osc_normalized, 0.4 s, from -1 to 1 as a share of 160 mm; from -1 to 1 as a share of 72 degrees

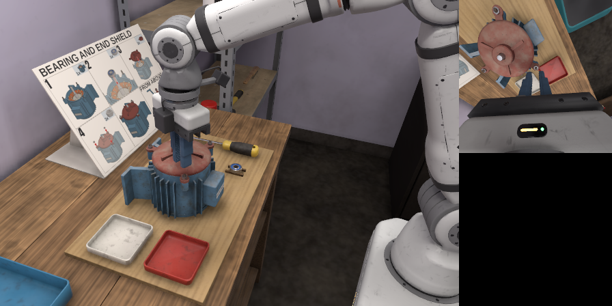R 550 152 190, -1 0 -100, -94 35 1, 14. Camera 227 622 602, 35 -74 -57, -89 -46 5

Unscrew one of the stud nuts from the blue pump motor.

[-0.004, 0.005, -0.032, -0.001, -0.001, -0.014, 0.75]
